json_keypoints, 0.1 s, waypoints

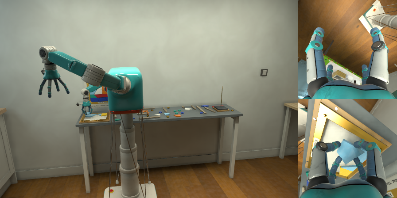R 391 -461 67, -2 -1 -100, -25 -97 1, 49, tips 0 -30 123, 29 0 123, 0 32 123, -29 0 123. L 389 428 485, 0 0 -100, 0 -100 0, 126, tips 0 73 123, 73 0 123, 0 -73 123, -73 0 123. Base. Camera -4 1603 738, -11 -96 -26, -99 12 -2
{"right": {"points": [393.8, -459.3, 187.4, 400.0, -427.2, 66.9, 382.8, -493.9, 67.9], "thumb": [0.0, -30.2, 122.7], "index": [29.5, 0.0, 122.5], "middle": [0.0, 32.0, 122.7], "ring": [-28.9, 0.0, 122.8]}, "left": {"points": [389.1, 428.4, 604.7, 389.0, 355.3, 484.7, 388.9, 501.4, 484.6], "thumb": [0.0, 72.7, 123.1], "index": [72.8, 0.0, 123.1], "middle": [0.0, -72.8, 123.1], "ring": [-72.8, 0.0, 123.1]}, "base": [0.0, 0.0, 0.000]}

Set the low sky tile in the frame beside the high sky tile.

{"right": {"points": [388.8, -458.8, 182.4, 393.2, -433.7, 62.0, 379.7, -486.3, 62.8], "thumb": [0.0, -21.9, 120.0], "index": [14.5, 4.0, 116.8], "middle": [0.0, 15.4, 117.0], "ring": [-13.9, 4.0, 117.8]}, "left": {"points": [389.0, 428.4, 604.7, 388.9, 355.2, 484.7, 388.9, 501.3, 484.6]}, "base": [0.6, 0.0, -0.001]}
